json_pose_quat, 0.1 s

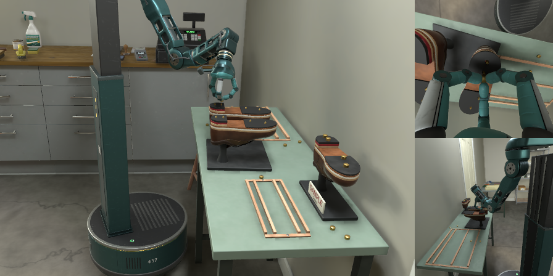R 252 -426 207, 0 0 -100, 61 79 0, 9, tips 0 -12 137, 11 6 137, -11 7 137. Base. Camera -408 -1746 657, 38 84 -39, 91 -40 3
{"arm": {"position": [0.252, -0.426, 0.207], "rotation": [0.001, -0.323, -0.946, 0.000], "gripper": 0.009, "thumb": [0.000, -0.012, 0.137], "index": [0.011, 0.006, 0.137], "middle": [-0.011, 0.007, 0.137]}, "base": [0.000, 0.000, 0.000]}

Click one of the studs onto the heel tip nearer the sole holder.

{"arm": {"position": [0.252, -0.427, 0.197], "gripper": 0.011, "thumb": [0.000, 0.007, 0.119], "index": [-0.015, -0.009, 0.109], "middle": [0.014, -0.008, 0.110]}}
